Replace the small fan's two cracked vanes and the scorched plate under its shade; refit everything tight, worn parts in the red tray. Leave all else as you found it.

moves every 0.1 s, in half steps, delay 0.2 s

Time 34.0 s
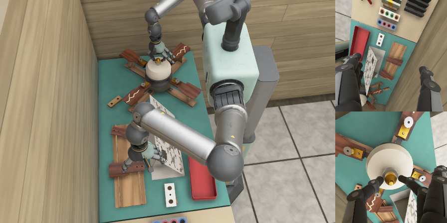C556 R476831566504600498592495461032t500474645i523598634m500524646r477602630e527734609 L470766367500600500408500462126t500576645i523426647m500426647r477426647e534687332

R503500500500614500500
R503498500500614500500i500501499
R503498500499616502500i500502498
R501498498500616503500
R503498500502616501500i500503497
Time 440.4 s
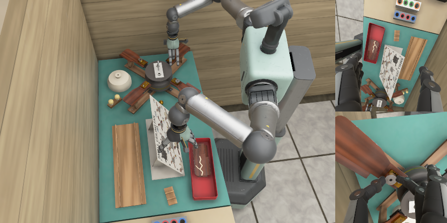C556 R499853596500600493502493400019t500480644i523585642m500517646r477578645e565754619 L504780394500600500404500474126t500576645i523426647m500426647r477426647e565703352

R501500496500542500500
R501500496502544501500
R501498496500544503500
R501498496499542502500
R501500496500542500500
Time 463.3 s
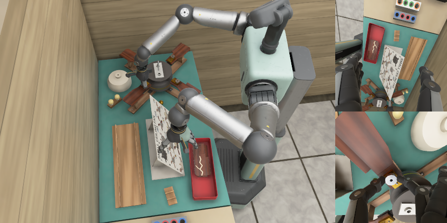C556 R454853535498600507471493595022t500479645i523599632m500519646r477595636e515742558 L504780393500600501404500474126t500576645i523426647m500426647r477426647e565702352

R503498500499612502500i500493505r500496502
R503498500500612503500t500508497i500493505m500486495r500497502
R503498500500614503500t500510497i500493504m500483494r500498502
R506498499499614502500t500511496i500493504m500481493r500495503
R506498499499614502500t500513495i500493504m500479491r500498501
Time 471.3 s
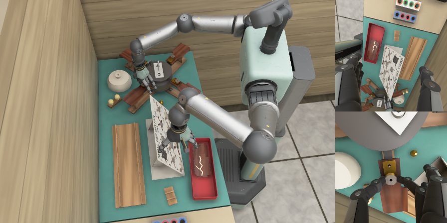C556 R455854535505600496569493428020t500480645i523579645m500518646r477579645e516758561 L504780394500600500404500474126t500576645i523426647m500426647r477426647e565703352

R505498494499618504500
R504498495498614503500e510520520
R504498495498618503500i500499500m500479491r500499500
R502498494499618502500
R502498494499616502500
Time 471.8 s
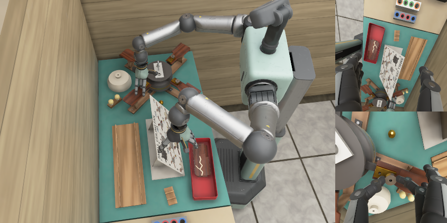C556 R455853535498600494458494410020t500479645i523578645m500517646r477579645e520765570 L504780394500600500404500474126t500576645i523426647m500426647r477426647e565703352

R503498492499616504500
R504498495499616504500e500508497
R504498495498612503500e490482493
R504498495499612502500e486470485
R504498495500608503500t500514495m500482493e487474481
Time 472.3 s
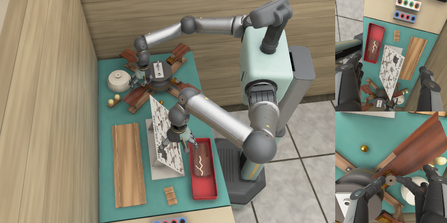C556 R455854535494600499400493495020t500480645i523578645m500518646r477578645e521767571 L504780394500600500404500474126t500576645i523426647m500426647r477426647e565703352

R504498495500586503500t500505499m500492498e490480483
R502498497499556502500t500499500m500499500
R502498497499528502500t500498500m500499499
R502498497t500498500m500499499
Rt500498500m500499499
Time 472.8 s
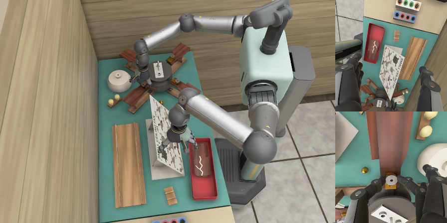C556 R455853535494600503419493558024t500479645i523578645m500521647r477578645e519764568 L504780393500600501404500474126t500576645i523426647m500426647r477426647e565703352

Rt500497500m500500499
Rt500497500m500501500
R503498502500492500500
R503498502500450500500
R503498502501406498500t500499500m500500499e500482507
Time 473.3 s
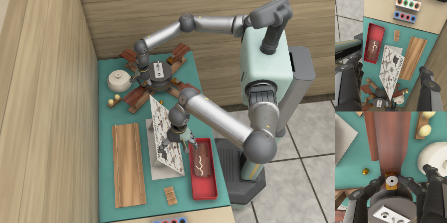C556 R455853534494600503418493556029t500476645i523578645m500523646r477578645e519764568 L504780393500600500404500474126t500576645i523426647m500426647r477426647e565703352

R503498502501386498500
R502498504500384497500i500509495m500501500r500509495
R503500502500380497500i500514492r500514492e496476499
R500498503498382499500i500518489m500501501r500514492
R502498504501380498500i500515491r500513492
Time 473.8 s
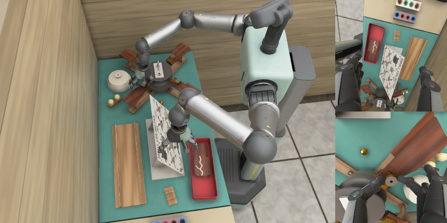C556 R455854534494600498404494472030t500475645i523582643m500523646r477582643e520760571 L504780393500600501404500474126t500576645i523426647m500426647r477426647e565703352

R503498502501382498500i500508495r500510493
R502498501501384498500t500499500i500505496r500507494
R503498502500384497500e489474467
R500498503500382497500
R500498503500382500500
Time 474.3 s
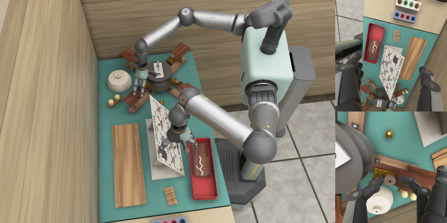C556 R455854534499600494483494402031t500475645i523599632m500524647r477599632e518754569 L504780393500600500404500474126t500576645i523426647m500426647r477426647e565703353

R502498501500382500500
R503496502501382498500i500501499r500501499
R503496502501386498500r500502499e490476456
R503498502501386498500i500501499e494486461
R502498501501388498500i500501499e495508472
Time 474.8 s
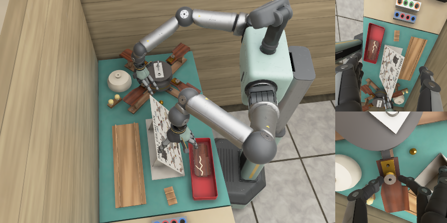C556 R455853534506600497586493449032t500474645i523601630m500524647r477602630e515745558 L504780393500600501404500474126t500576645i523426647m500426647r477426647e565703352

R504500501500388497500i500501499e496524485
R503498502500386497500e495522489
R505498504501384498500e498516496
R504500501501382498500e498508496
R504498501501382498500e502500501
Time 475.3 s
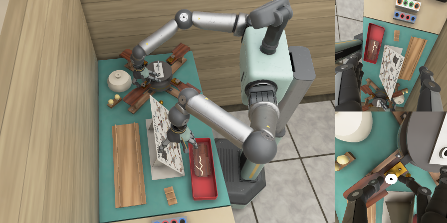C556 R455853535505600504586493550032t500474645i523602629m500524647r477602629e514747555 L504780393500600500404500474126t500576645i523426647m500426647r477426647e565703353

R503498502501380498500e500496507
R503498502500382497500e500494510
R503500502500382497500
R503498502501386498500t500501500m500499500
R503498502501408498500t500505500m500496500
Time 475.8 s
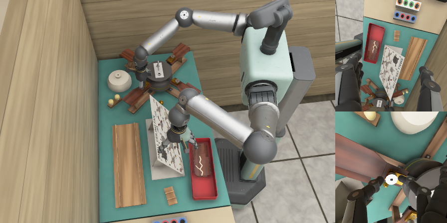C556 R455853534500600507504493600032t500474645i523602629m500524647r477602629e515746558 L504780393500600501404500474126t500576645i523426647m500426647r477426647e565703353

R503498502498440499500m500495500
R503498502498468499500t500505500m500495500
Rt500505500m500501500
Rt500503499m500496499
Rt500508497i500498502m500487495r500498502
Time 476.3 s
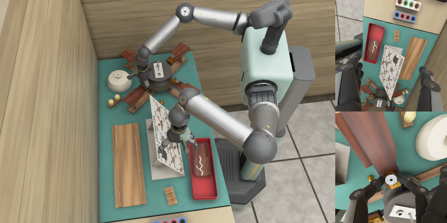C556 R455853535496600505446493584024t500479645i523602629m500521647r477602629e515740559 L504780393500600501404500474126t500576645i523426647m500426647r477426647e565703353

R503498502500504500500t500513495i500495504m500477491r500495505
R502498501499540502500t500515494i500494505m500476490r500492506
R503498500500586503500t500516494i500494505m500476490r500493506
R503498500500612503500i500494505r500494505
R503498500499616502500i500493505r500493505
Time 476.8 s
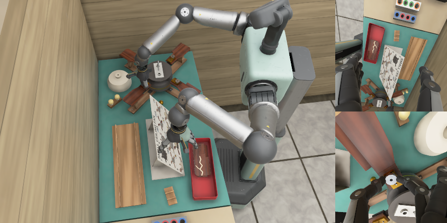C556 R455853535498600506475493597020t500480645i523597634m500518646r477595635e515743559 L504780393500600500404500474126t500576645i523426647m500426647r477426647e565703353

R503498500499618502500i500493504
R503496500500616503500i500493504r500497502
R504496498500616503500i500493504
R504498498499616502500i500494504r500503498
R506498499499616502500i500494503e500518490
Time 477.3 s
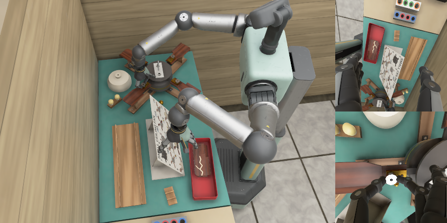C556 R454854535505600505575493566020t500481645i523587640m500519646r477586642e515752557 L504780393500600500404500474126t500576645i523426647m500426647r477426647e565703353

R506498499500618503500i500493503e499506494
R505498496500616503500
R505498496498616503500
R505498496498616503500
R505498496499618502500
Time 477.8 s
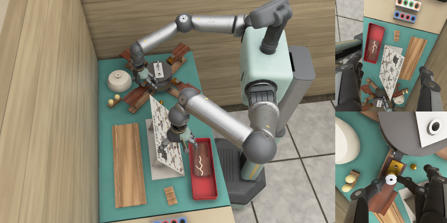C556 R454854535506600498593494464020t500480645i523578644m500518646r477586642e515756559 L504780393500600501404500474126t500576645i523426647m500426647r477426647e565703352

R506498495499618502500
R505498494499616502500
R505498494499616502500
R504498495499616504500i500499501m500479491e509518521
R505498494499616504500
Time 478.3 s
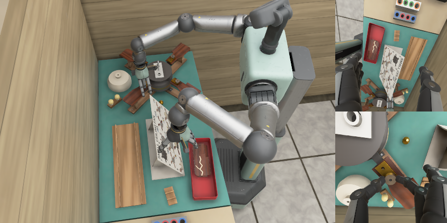C556 R455854535502600494509494401020t500479645i523578644m500517646r477586642e518762567 L504780394500600500404500474126t500576645i523426647m500426647r477426647e565703352

R505498494498618503500
R505498494498618503500
R505498494499618502500
R505498494499616502500
R505498494499614502500e495500489
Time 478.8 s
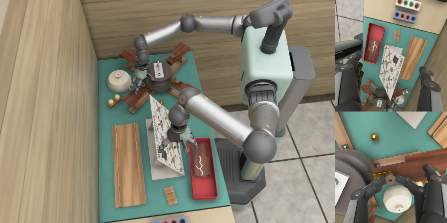C556 R454854535495600496416494446020t500479645i523577645m500517646r477586642e521768571 L504780394500600500404500474126t500576645i523426647m500426647r477426647e565703352

R505498494500610503500e491478489
R504498495500610503500m500479491e491474486
R504498495498594503500t500507497m500489496r500501499e487480483
R502498494499564502500t500499500m500499500r500501500e493482485
R504498495499534502500m500499500
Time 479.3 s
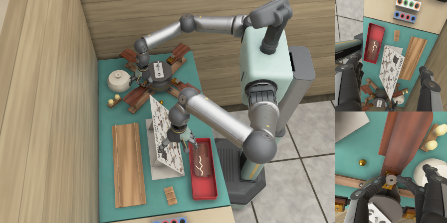C556 R455854535494600502407493535020t500480645i523577645m500518646r477586642e520765570 L504780394500600500404500474126t500576645i523426647m500426647r477426647e565703352

R502498497500512500500t500498500m500499499
R503498500500502500500t500498500m500499499
R503498500t500497500i500502499m500500499
Rt500496500m500502499r500499501
hold
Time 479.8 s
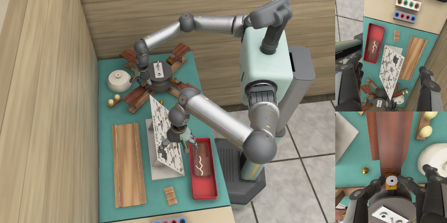C556 R455853535494600503417493556026t500478645i523577645m500522647r477587641e519763568 L504780393500600500404500474126t500576645i523426647m500426647r477426647e565703353

R503500500500464500500m500502500r500500501
R503500502501416498500m500501500r500501499
R502498504501390498500r500501499
R502498504500384500500i500510495r500507495e497478508
R503498502498382499500i500514492
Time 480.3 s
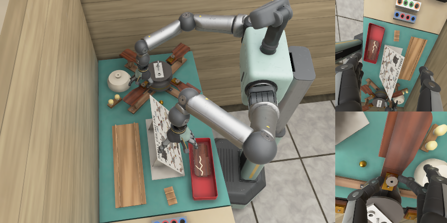C556 R455854534493600500401493508031t500475645i523579644m500524646r477584643e519762570 L504780393500600501404500474126t500576645i523426647m500426647r477426647e565703353

R503498502500382497500i500514492r500515489
R503498502501382498500i500513491r500511492
R502498501501382498500i500510492m500500501e488476479
R502498504501380498500i500507494
R502498504500382497500r500504497
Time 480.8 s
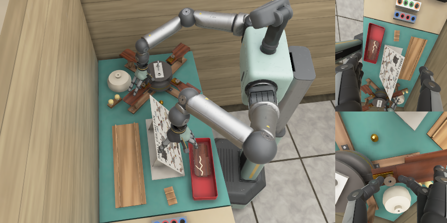C556 R455854534496600494440493421031t500475645i523596634m500524646r477595636e519757571 L504780393500600501404500474126t500576645i523426647m500426647r477426647e565703352

R500498503500382497500r500504497
R502498501501382498500r500504496e486474458
R502496501500382500500r500504497
R503496502501382498500r500504496
R503498502501382498500
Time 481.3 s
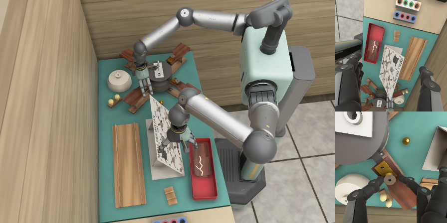C556 R455854534503600495544494410032t500474645i523601630m500524647r477598633e516750564 L504780393500600500404500474126t500576645i523426647m500426647r477426647e565703353

R502498501501384498500r500502498
R503498502500386497500e495500469
R503498502500386497500i500501499e496518482
R503500502501388498500e497526490
R504500501501382498500e497520493
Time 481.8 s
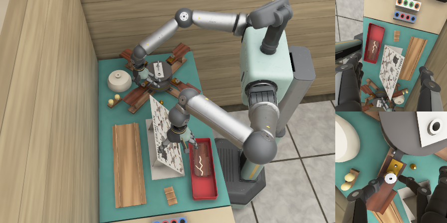C556 R455853534507600500600493497032t500474645i523601630m500524647r477602629e514745555 L504780393500600501404500474126t500576645i523426647m500426647r477426647e565703353

R504498501501380498500e498510499
R504498501500380497500e499504502
R503498502500400497500t500503500m500496500
R503498502500432500500t500505500m500494500
R503498502500462500500e501498498
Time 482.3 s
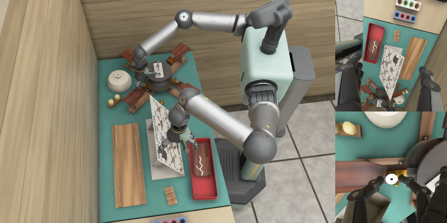C556 R455854534503600506542493590031t500475645i523602629m500523647r477602629e514747556 L504780393500600501404500474126t500576645i523426647m500426647r477426647e565703352

Rt500505500m500499499
R502500501500496500500t500505500m500500499
Rt500503499i500500501m500492498
Rt500508497i500497503m500482494r500495504
R503498502499526502500t500515493i500494505m500470487r500494505
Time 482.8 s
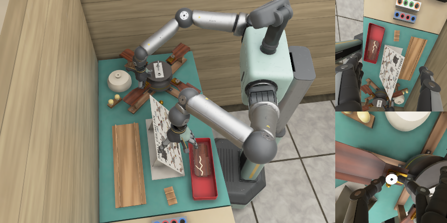C556 R455854534501600507526493596024t500480645i523603629m500521647r477602629e515746557 L504780393500600501404500474126t500576645i523426647m500426647r477426647e565703353

R502498501499572502500t500524488i500494505m500461478r500494505
R503498500499604502500t500523489i500494505m500463479r500494505
R503498500500612503500i500494505m500464481r500494505
R503498500500612503500t500522490i500493505r500493505
R506498499499614502500i500493505r500493504
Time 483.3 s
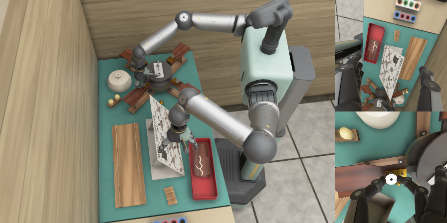C556 R455854535505600505573493568019t500481644i523596635m500518646r477595635e515750556 L504780393500600500404500474126t500576645i523426647m500426647r477426647e565703353

R506498499499614502500i500493504r500494504e501514498
R506498499499614502500i500494504r500494504e500504503
R507498497499612502500t500522490i500495503m500465482r500494503
R507498497498614503500i500496502m500466482r500497501
R507498497499598502500e507514517
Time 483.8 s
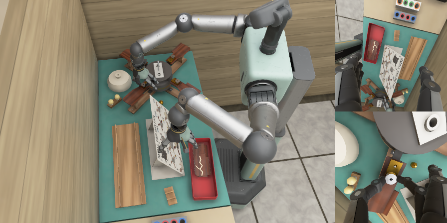C556 R454854535507600498591493459019t500480644i523585642m500517646r477584643e515755559 L504780393500600500404500474126t500576645i523426647m500426647r477426647e565703353

R507498497499570502500m500468483r500497501e503500510
R505498496499550502500i500497501r500495502e501492506
R505500496500542500500
R506498495500542500500t500522490i500497501
R506498495499542502500i500497501e498498506
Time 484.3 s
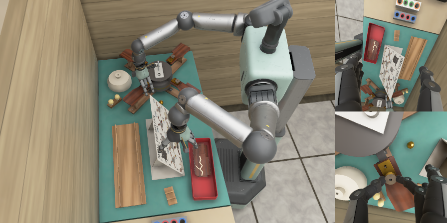C556 R454854535503600494546493411019t500479644i523580644m500517646r477579644e517756564 L504781394500600501404500474126t500576645i523426647m500426647r477426647e565703352

R505500496499544502500e503494507
R507498497499542502500t500524490
R507500497500542500500t500526489m500468483
R505500496500544500500
R506500495499544502500
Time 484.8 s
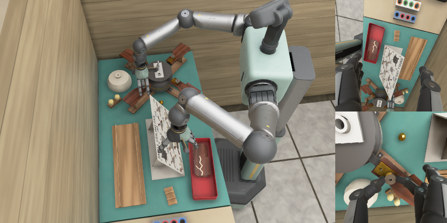C556 R454854535501600494511494401020t500479644i523578645m500516646r477578645e517755567 L504780393500600500404500474126t500576645i523426647m500426647r477426647e565703352

R506500495499542502500
R506500495497540500500e497504500
R506500495500542500500e498496496
R506500495500542500500t500524489
R506500495499542502500
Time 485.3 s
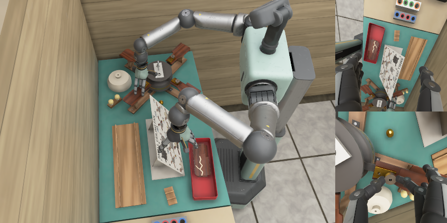C556 R454854535498600493470493405019t500479644i523577645m500516646r477578645e519757569 L504780394500600500404500474126t500576645i523426647m500426647r477426647e565703352

R506500495499542502500
R506500495499542502500
R506500495498542499500e497502493
R506500495498542499500e496492492
R507500493499544502500t500525489e497498498
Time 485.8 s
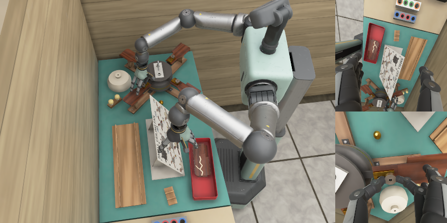C556 R454854535496600495432493427019t500479644i523577645m500516646r477578645e519759571 L504780394500600500404500474126t500576645i523426647m500426647r477426647e565703353

R507500493499542502500
R507500493499542502500
R506500492500542500500
R506500492500542500500
R506500492499542502500
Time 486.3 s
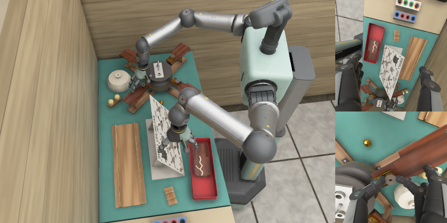C556 R454854535494600497408493461019t500480644i523577645m500517646r477578645e520759572 L504780394500600500404500474126t500576645i523426647m500426647r477426647e565703353

R506500492499542502500
R506500492499542502500t500524490m500468484
R506500492497544500500
R503500492498542499500t500522490m500468484
R503500492500542500500
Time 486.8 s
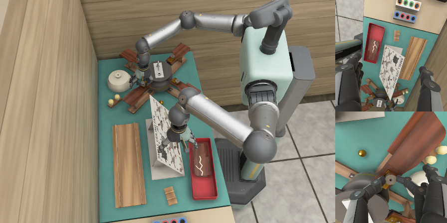C556 R455854536493600500400493501019t500480644i523577645m500517647r477578645e520762572 L504780394500600500404500474126t500576645i523426647m500426647r477426647e565703353

R503500492499542502500t500520491m500470485
R503500492499536502500
R503500492500524500500m500471486
R503500492500518500500
R503500492499514502500
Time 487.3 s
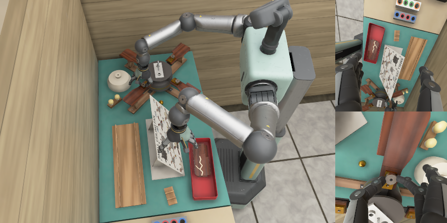C556 R455854536494600502406493535019t500480644i523577645m500518647r477578645e520764570 L504780394500600500404500474126t500576645i523426647m500426647r477426647e565703353

R503500492499512502500e496494492
R503500492500514500500e497494488
R503498500500496500500m500469485e499506494
hold
hold
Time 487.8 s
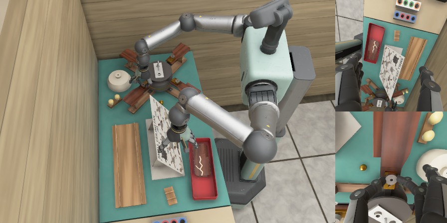C556 R455854535493600503410493543019t500481644i523577645m500518647r477578645e520764570 L504780393500600500404500474126t500576645i523426647m500426647r477426647e565703353

hold
hold
R503498500500516500500
R503498500500530500500
R503498500500524500500
hold
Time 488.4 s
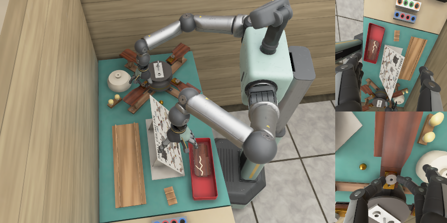C556 R455854536494600503413493548019t500481644i523577645m500518647r477578645e520765569 L504780393500600500404500474126t500576645i523426647m500426647r477426647e565703353

hold
R503498500497518500500e493494490
R502498501497532500500
R502498501500524500500
hold
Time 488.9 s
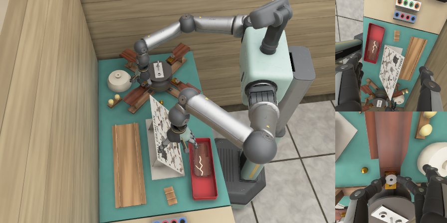C556 R455854535495600504421493561019t500481644i523577645m500518647r477578645e519764568 L504780393500600500404500474126t500576645i523426647m500426647r477426647e565703353

hold
Rt500515494m500476489
Rt500505498m500491497
Rt500499500m500500501
Rm500501500
hold
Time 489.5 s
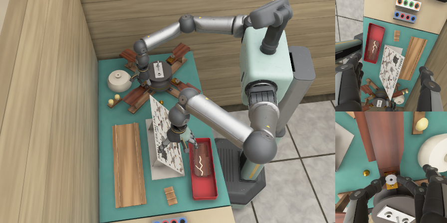C556 R455854535495600504425493566022t500479644i523577645m500519647r477578645e519764568 L504780393500600500404500474126t500576645i523426647m500426647r477426647e565703353

Rt500499500m500500499
Rt500497500m500502500
Rt500496500m500504500
hold
Ri500510495m500503500r500510495
Ri500514492r500514492
Rt500499501i500514492r500514492
Ri500513492r500512492
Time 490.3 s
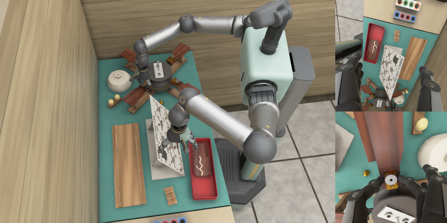C556 R455854535495600504426493567031t500475644i523582643m500524647r477583642e519764568 L504780393500600501404500474126t500576645i523426647m500426647r477426647e565703353

Ri500510493r500510493
Ri500509493r500508493
R504496501r500506495
R504488501
R502478501e497484498
